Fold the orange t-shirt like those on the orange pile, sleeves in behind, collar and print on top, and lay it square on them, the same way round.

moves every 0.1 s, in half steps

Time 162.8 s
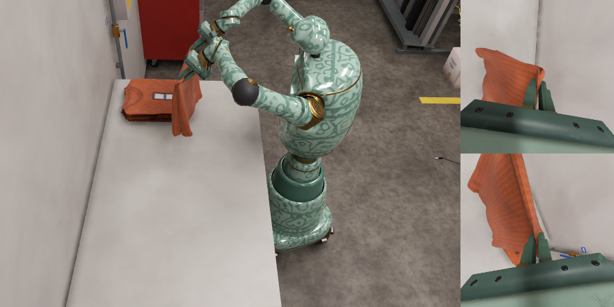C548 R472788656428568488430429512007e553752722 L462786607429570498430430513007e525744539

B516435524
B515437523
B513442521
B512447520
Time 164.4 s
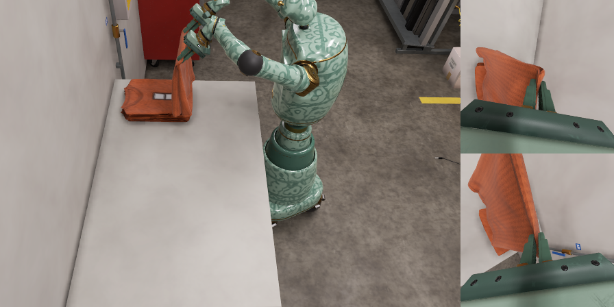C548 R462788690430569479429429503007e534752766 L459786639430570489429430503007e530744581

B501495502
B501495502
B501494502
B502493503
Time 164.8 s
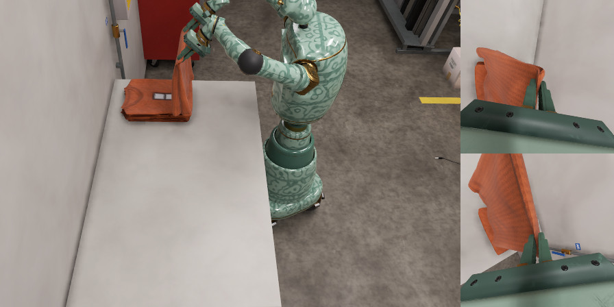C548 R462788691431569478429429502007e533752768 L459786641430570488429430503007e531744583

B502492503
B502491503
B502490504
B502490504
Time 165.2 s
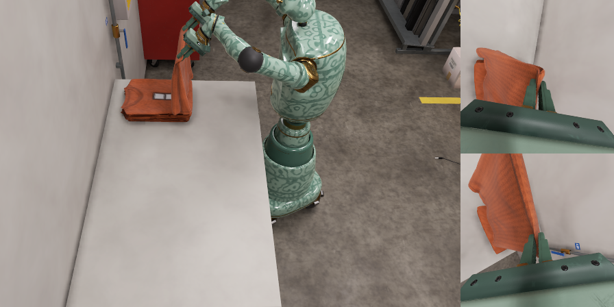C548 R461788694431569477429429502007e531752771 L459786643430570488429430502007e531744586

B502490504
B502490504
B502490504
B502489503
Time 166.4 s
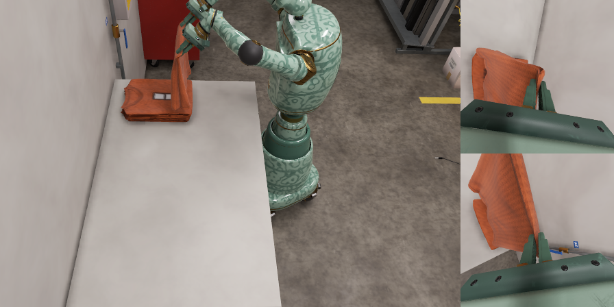C548 R458788702432569475429429499007e526752781 L457786651430570485429430499007e531744596

B502492504
B502492503
B502493502
B501493502
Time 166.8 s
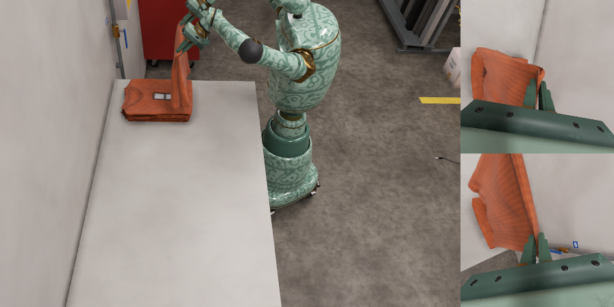C548 R457788704432569475429429499007e524752784 L457786653431570485429430499007e531744599

B501494502
B501495502
B501496502
B501497501
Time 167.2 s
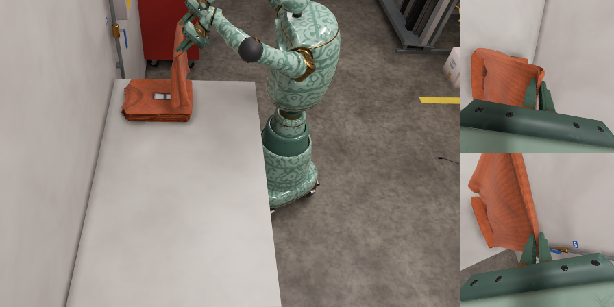C548 R457788705432569474429429498007e523752786 L457786654431570484429430498007e531744601

hold
B500499500
hold
hold
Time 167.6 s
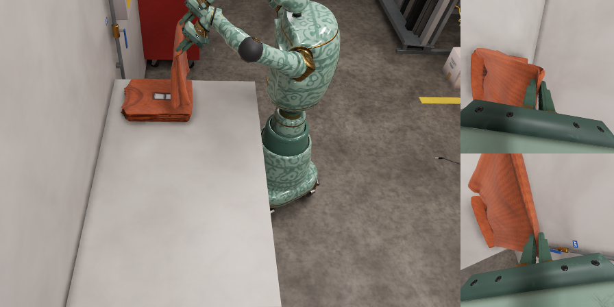C548 R457788706432568474429429498007e523752786 L457786655431570484429430498007e531744601

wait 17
L502498500
R502496500e500502500 L502496500e500504500
Re500508500 Le502508500
Re500512500 Le502514500
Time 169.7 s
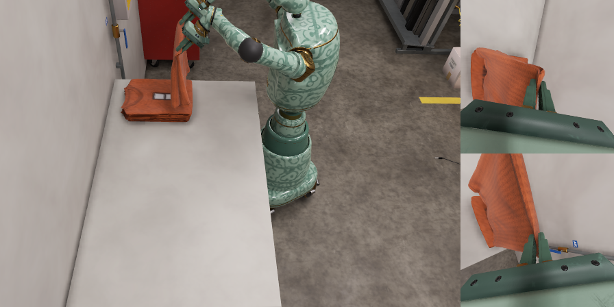C548 R457788706432569474429429498007e523753786 L457786655431570484429430498007e531745601

R502496500e500514500 Le502516500
Re500518500 Le502520500
Re498520498 Le502522500
Re498522498 Le500524500
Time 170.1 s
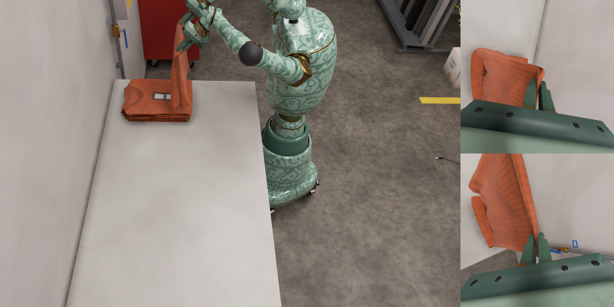C548 R457788706432569474429429498007e523757786 L457786655431570484429430498007e532749601

Re498520498 Le500522502
R502498498e498520498 L500498500e500522502
R502500500e498518498 L500498500e500520502
R502500500e498514498 L500498500e500516502
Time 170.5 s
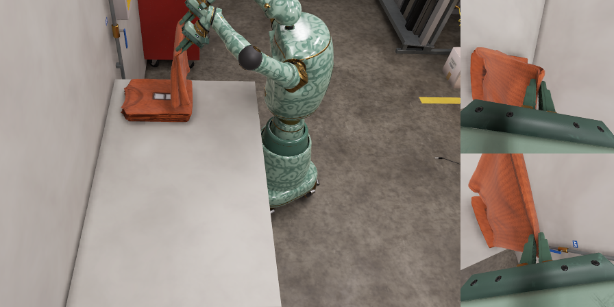C548 R456788706432569474429429498007e522761785 L457786655431570484429430498007e531754602

R502500500e498510500 L500500500e500510502
Le500506500
L502500498
hold
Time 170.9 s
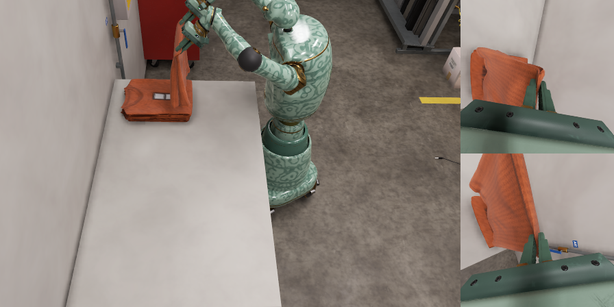C548 R456788706432568474429429498007e522763785 L457786655431570484429430498007e531756602

hold
hold
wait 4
R498498502 L498498502
R494498501500500502500 L494498501500500502500
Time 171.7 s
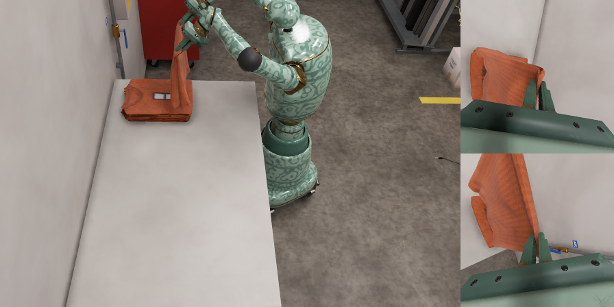C548 R456788706432568474430429498007e522763785 L456786655431570484429430498007e531756602

R489498502499500504500 L489500502499500504500
R487498502501500504500 L487500502499500504500
R485498503501500504500 L485498501501500504500
R485498503501500504500 L484496501501498506500
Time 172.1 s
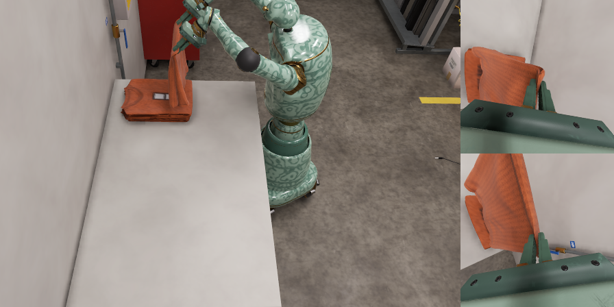C548 R453788706430567474431427498007e521764785 L453786655429569484431428499007e530756603

R483498503499500506500 L482498500501498506500
R481498502499500506500 L481498502499500506500
R477498502501500506500 L479498504499500506500
R477498502500500508500 L477498504500500508500
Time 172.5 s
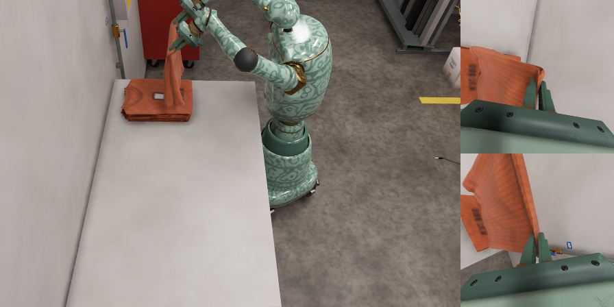C548 R449788706428564474434425498007e520765784 L449786656426566484434425498007e528758604

R475498503500498508500 L475498501500500508500
R473498503500498508500 L473498503500500508500
R471498502500500508500 L471498502500500510500
R469498504500500510500 L469500502500500510500
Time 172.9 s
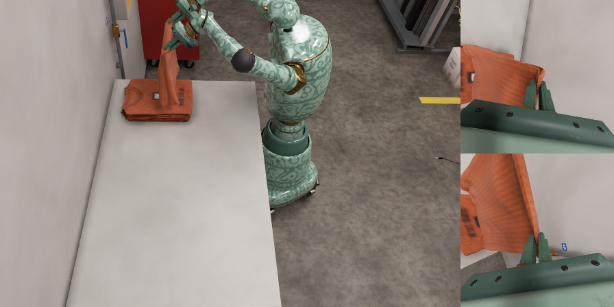C548 R442788707424559474439421498007e519767784 L442786656422561484439421498007e525760606

R467498504500500510500 L469500502500500510500
R467498504500500510500 L467498504500500510500
R465498503500500510500 L464498505500500510500
R463498503500500512500 L463500503500500512500
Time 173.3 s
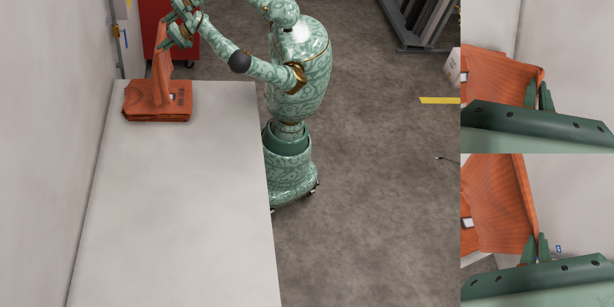C548 R434788707420554474445417498007e517769783 L434786657418555484444417498007e522763608

R461500502500500512500 L463500503500498512500
R463500501500500512500 L463500503500498512500
R463500503498500512500 L463498503500500512500
R463498503500500512500 L463500503500500512500
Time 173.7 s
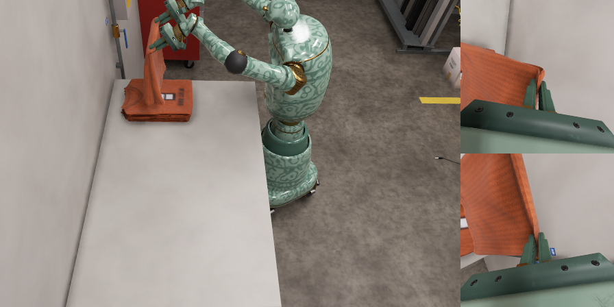C548 R427788708416548473451413498007e514773781 L427786657415549483450413498007e519766611

R463498503500498510500 L461498501500500512500e491508515
R463498501500500510500 L463500501500500512500e489510516
R463498501500500512500 L463498501500500512500
R463500501500500510500 L463500501500500510500
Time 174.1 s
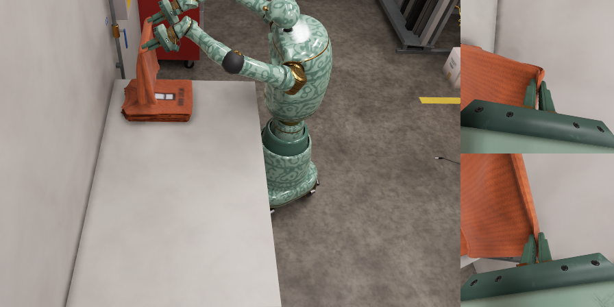C548 R417788708413541473458409498007e512776778 L417786657411542482458409498007e516769615

R463500501498500510500 L463502501500500510500
R463502501498500510500 L463502501500500510500
R463502503500500510500 L463502501500500510500
R463502501500500510500 L465502501500502510500
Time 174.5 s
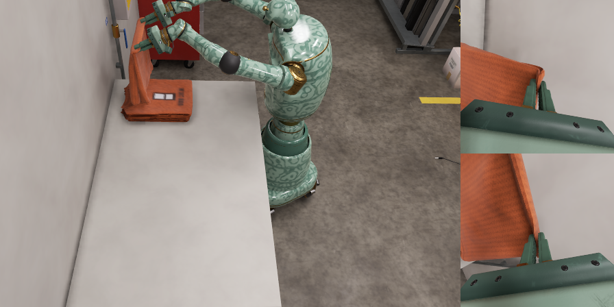C548 R409789708411535472464407498007e509780774 L409787658408536482464407499007e513773619

R463502501500500510500 L465502501500502510500
R463502501500500510500 L463502501500500510500
R465502501500500510500 L465504501500500510500
R467504502498500508500 L467504500500500508500
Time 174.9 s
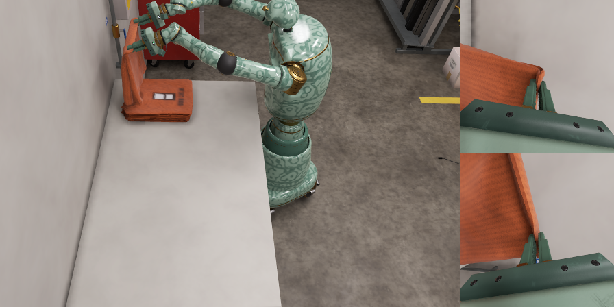C548 R401790708409530472470405498007e507784769 L401788658406530483470405499007e511777624

R469502500498502508500 L470502498498500508500
R470502498500502508500 L469502500498500508500
R471502500500500508500 L471502500500500508500
R473502501500500508500 L473502501500500508500
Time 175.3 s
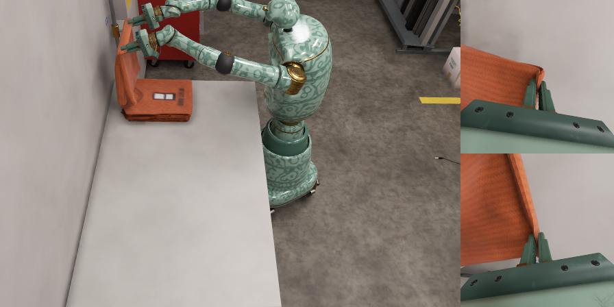C548 R395791708407526472474404499007e505787764 L395789658405526482474403499007e509782629

R476502499498500508500 L476502499500500508500
R478500498499500506500 L478502498
R480502500501500506500 L480502500501500506500
R482502500501500506500 L482500500499500506500
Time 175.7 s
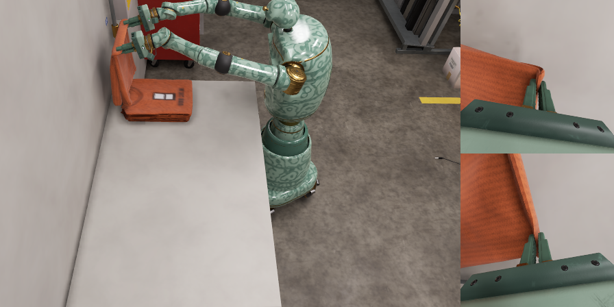C548 R389792708406521472478402499007e504790758 L389790657404521483478402499007e507786636

R484500501499500506500 L484502501499500506500
R484500501 L486500499
R486500499499500504500 L488500500501500504500
R488500498501500504500 L488500500501500504500
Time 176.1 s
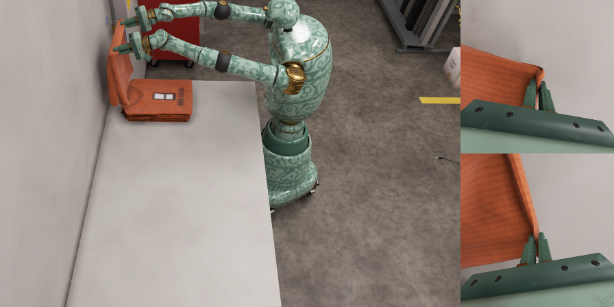C548 R386793707406519472481402499007e504792751 L386791657403519483480402499007e507789643

R490500500501500504500 L489498502499500504500
R492500500 L496500499499500504500e508528563
L500500498e506518540
R500498500500502502500
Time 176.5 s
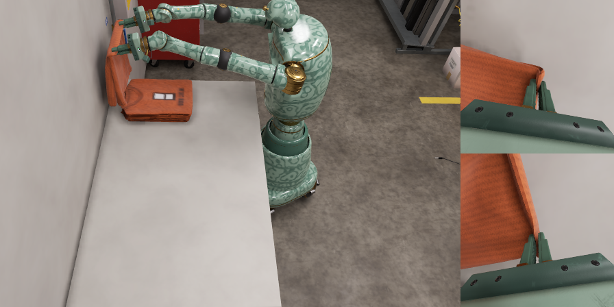C548 R384793708406517472482402499007e504793746 L384791657403518483482402499007e508794653

hold
hold
hold
L502496500500500502500
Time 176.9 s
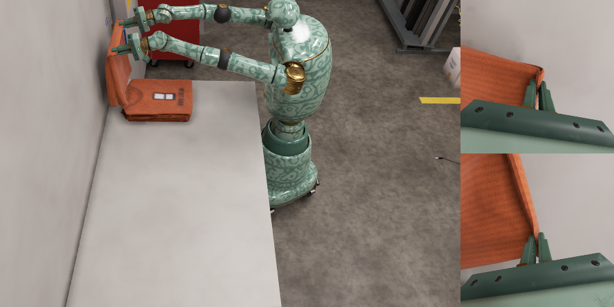C548 R384793707405517473483402499007e504793746 L384791657403517483482402499007e508794654

R502496498
hold
R504496501
hold
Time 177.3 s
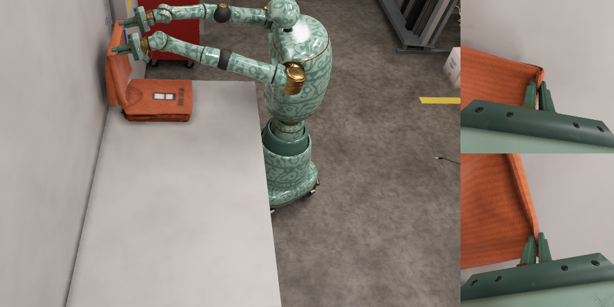C548 R384793707405517473483402499007e504793746 L384791657403517483483401499007e508794654

L502498500
hold
hold
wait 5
R502500500 L502500500e492494476
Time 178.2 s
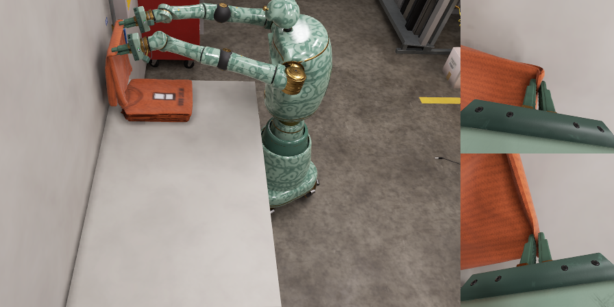C548 R384793707405517473483402499007e504793747 L384791657403517483483401499007e508794654

R502504498500500500500 L502504498500500498500e492486460
R503510496 L503508496e493494474
R503512496498500498500 L502510498500500498500
R502514500 L502514500500500498500
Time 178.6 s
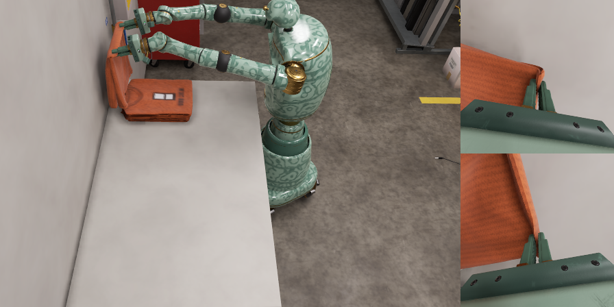C548 R384795707406518472481402500007e504793747 L384794657403519483481402499007e507793649

R502514498501498496500 L502514498500500498500
R505516497501498496500 L505518497501498496500
R505518497501500496500 L507518497499498496500
R506522499501500496500 L508520500499500494500
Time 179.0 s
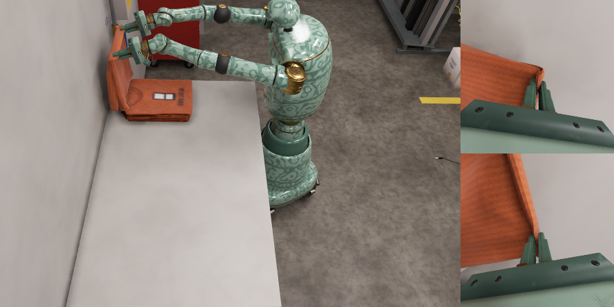C548 R385800707406521472478402499007e504795748 L385798657404522482478402499007e507794646

R507522497499500496500 L509522496501500494500
R511524496500500492500 L511524496500500490500e499490475
R515526497501500486500 L515524497501500486500e500488480
R520524500501498484500 L521522498501500484500
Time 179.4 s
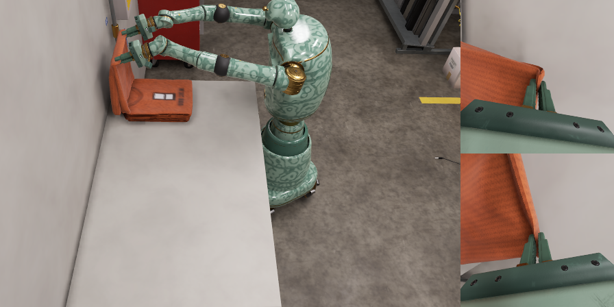C548 R387806706408529472470404499007e503796751 L387803656406530482470405499007e506792640

R525520499501498484500 L527522499501500484500
R527522499501500484500 L528524501501500484500
R524520501499500484500 L526520501501500484500
R524518501501500486500 L525518499501500486500
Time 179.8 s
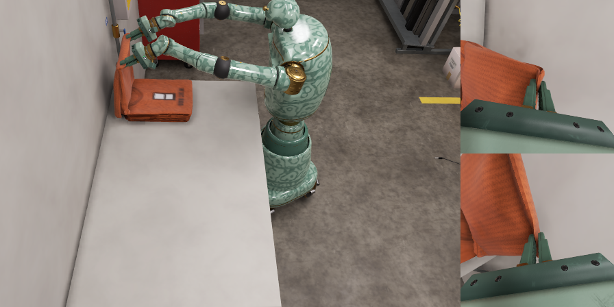C548 R392810706412539472460409499007e503794756 L392808656410540482460409498007e506790634

R527516499500500488500 L526516501500500488500
R530516502500500488500 L529516500500500488500
R530516502501500486500 L531516500501500486500
R530516502501500486500 L530516502501500486500
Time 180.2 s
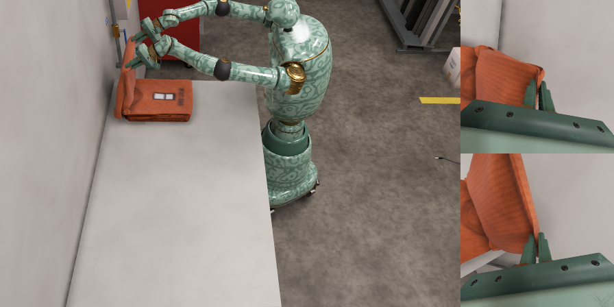C548 R397814706416547472451413498007e504793761 L398812656414549483451413498007e507789628

R531516500500498488500 L530514502500500488500
R530516502500498488500 L531514500500500488500
R528516501501500486500 L531516500501498486500
R528516501500500488500 L529516500500498488500
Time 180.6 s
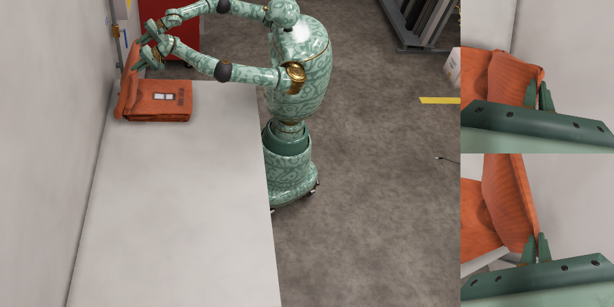C548 R403818706421555472444417498007e504792765 L404816656419556482443418497007e507788624

R529518500500500490500 L528518501500500490500
R528518501500500490500 L528518501500500490500
R528518501502500490500 L528518501500500490500e505492487
R528518501502500492500 L528518501500500492500
